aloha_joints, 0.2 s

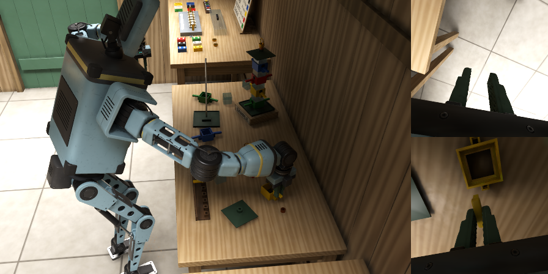R joints 81 66 -62 64 -100 82 -97, 499 -596 831, 0 1 -100, 100 5 1, 11. L joints 87 87 -59 130 -88 94 -63, 349 398 972, 0 -1 -100, -97 26 0, 27. Torso joints 429. Base. Camera -293 -1408 1968, 39 69 -61, 86 -50 -1
[1.515, 1.517, -1.022, 2.262, -1.542, 1.637, -1.092, 0.24, 1.409, 1.152, -1.077, 1.120, -1.742, 1.427, -1.696, 0.10, 0.429, 0.000, 0.000, 0.000]

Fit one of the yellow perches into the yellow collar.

[1.515, 1.519, -1.021, 2.263, -1.541, 1.636, -1.092, 0.24, 1.416, 1.097, -1.083, 1.049, -1.761, 1.411, -1.718, 0.00, 0.429, 0.000, 0.000, 0.000]
